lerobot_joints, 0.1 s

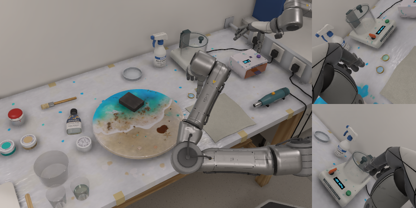R joints 102 55 -68 94 -103 65 -134, 661 -34 260, 21 9 -97, 90 37 23, 104, tips 9 -10 133, 25 112 135, 6 113 135, -11 113 131. L joints 53 74 -18 122 86 -87 33, 583 304 197, -4 -5 -100, -91 42 2, 104, tips 9 10 133, 25 -112 135, 7 -113 135, -11 -113 131. Torso joints 596. Camera -196 1005 1084, 61 -39 -70, -51 -86 3
{"right_j1.pos": 101.9, "right_j2.pos": 55.5, "right_j3.pos": -67.8, "right_j4.pos": 94.4, "right_j5.pos": -103.0, "right_j6.pos": 65.3, "right_j7.pos": -134.5, "right_grip.pos": 100, "right_thumb_x.pos": 8.8, "right_thumb_y.pos": -10.0, "right_thumb_z.pos": 133.1, "right_index_x.pos": 24.9, "right_index_y.pos": 112.2, "right_index_z.pos": 134.9, "right_middle_x.pos": 6.5, "right_middle_y.pos": 112.7, "right_middle_z.pos": 135.3, "right_ring_x.pos": -11.4, "right_ring_y.pos": 113.1, "right_ring_z.pos": 131.3, "left_j1.pos": 52.6, "left_j2.pos": 73.6, "left_j3.pos": -17.8, "left_j4.pos": 122.5, "left_j5.pos": 86.2, "left_j6.pos": -87.0, "left_j7.pos": 33.0, "left_grip.pos": 100, "left_thumb_x.pos": 8.8, "left_thumb_y.pos": 9.9, "left_thumb_z.pos": 133.1, "left_index_x.pos": 24.9, "left_index_y.pos": -112.4, "left_index_z.pos": 134.9, "left_middle_x.pos": 6.5, "left_middle_y.pos": -112.6, "left_middle_z.pos": 135.3, "left_ring_x.pos": -11.4, "left_ring_y.pos": -113.3, "left_ring_z.pos": 131.3, "t1.pos": 595.9}

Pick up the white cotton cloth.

{"right_j1.pos": 102.0, "right_j2.pos": 55.4, "right_j3.pos": -67.8, "right_j4.pos": 94.4, "right_j5.pos": -103.0, "right_j6.pos": 65.4, "right_j7.pos": -134.4, "right_grip.pos": 100, "right_thumb_x.pos": 8.8, "right_thumb_y.pos": -9.9, "right_thumb_z.pos": 133.1, "right_index_x.pos": 24.9, "right_index_y.pos": 112.2, "right_index_z.pos": 134.9, "right_middle_x.pos": 6.5, "right_middle_y.pos": 112.7, "right_middle_z.pos": 135.4, "right_ring_x.pos": -11.4, "right_ring_y.pos": 113.0, "right_ring_z.pos": 131.4, "left_j1.pos": 52.1, "left_j2.pos": 69.5, "left_j3.pos": -20.4, "left_j4.pos": 125.5, "left_j5.pos": 84.1, "left_j6.pos": -85.0, "left_j7.pos": 32.8, "left_grip.pos": 100, "left_thumb_x.pos": 8.8, "left_thumb_y.pos": 9.9, "left_thumb_z.pos": 133.1, "left_index_x.pos": 24.9, "left_index_y.pos": -112.5, "left_index_z.pos": 134.8, "left_middle_x.pos": 6.5, "left_middle_y.pos": -112.6, "left_middle_z.pos": 135.3, "left_ring_x.pos": -11.4, "left_ring_y.pos": -113.3, "left_ring_z.pos": 131.3, "t1.pos": 595.9}
